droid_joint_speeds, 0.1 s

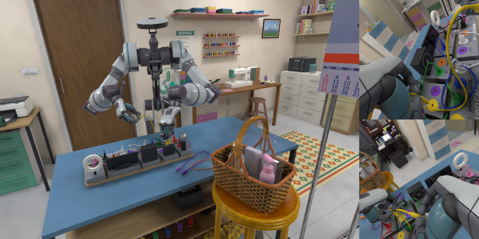R joints 40 40 -20 114 50 -64 77, 714 -157 189, 13 79 -60, 92 -32 -23, 0, tips 25 45 133, 27 70 135, 9 56 79. L joints 70 22 -52 86 41 -70 12, 819 -10 105, 4 5 -100, -82 57 0, 0, tips 24 -50 134, 27 -71 136, 9 -54 85. Torso joints 519. Base. Camera 1792 -115 576, -92 16 -35, 19 98 -4

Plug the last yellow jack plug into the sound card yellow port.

[0.00, 0.00, 0.00, 0.00, 0.00, 0.00, 0.00, 1.00, 0.000, 0.000, 0.000, 0.000, 0.000, 0.000, 0.000, 0.000, 0.000, -0.13, 0.05, 0.08, 0.02, 0.05, 0.21, -0.02, 1.00, 0.000, 0.000, 0.000, 0.000, 0.000, 0.000, 0.000, 0.000, 0.000, 0.000, 0.000, 0.000, 0.00]
